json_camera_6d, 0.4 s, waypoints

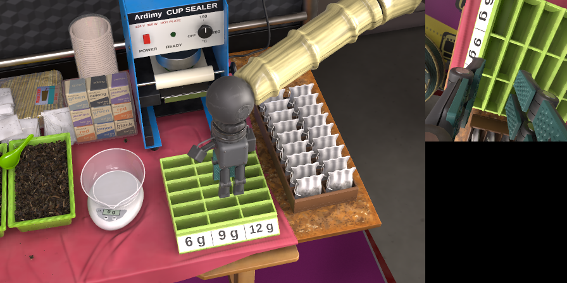R 32 78 1438, 0 66 75, -24 -73 64, 36. Base. Camera 1274, -2 -67 -74
{"arm": {"position": [0.032, 0.078, 1.438], "rotation": [-0.970, 0.183, -0.158, -0.242, -0.727, 0.643], "gripper": 0.036}, "base": [0.000, 0.000, 0.000]}

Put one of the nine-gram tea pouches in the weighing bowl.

{"arm": {"position": [0.187, 0.054, 1.485], "rotation": [-0.970, 0.189, -0.152, -0.242, -0.725, 0.644], "gripper": 0.036}, "base": [0.000, 0.000, 0.001]}
